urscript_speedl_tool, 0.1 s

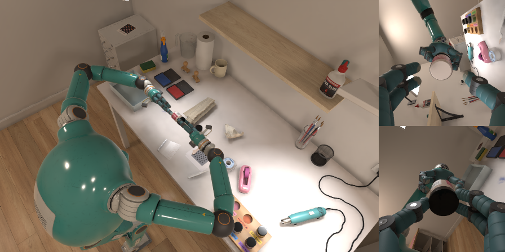R -8 1043 738, -63 1 77, 40 86 32, 33, tips 0 -24 144, 12 26 146, -12 25 146. L -72 1047 808, 64 0 -77, 26 94 21, 59, tips 0 39 145, 12 -38 146, -12 -38 147. Base. Camera 1305, 2 82 57, 100 -3 0

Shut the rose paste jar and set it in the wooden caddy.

speedl(in_tool([0.000, 0.000, 0.000, 0.00, 0.00, 0.00]), a=5) # right
rq_move(219) # right
set_thumb([0.000, 0.000, 0.000]) # right
set_index([0.000, 0.000, 0.000]) # right
set_middle([0.000, 0.000, 0.000]) # right
speedl(in_tool([-0.011, 0.004, 0.092, 0.00, 0.00, 0.00]), a=5) # left
rq_move(134) # left
set_thumb([0.000, 0.000, 0.000]) # left
set_index([0.000, 0.000, 0.000]) # left
set_middle([0.000, 0.000, 0.000]) # left
set_base([0.000, 0.000, 0.00])
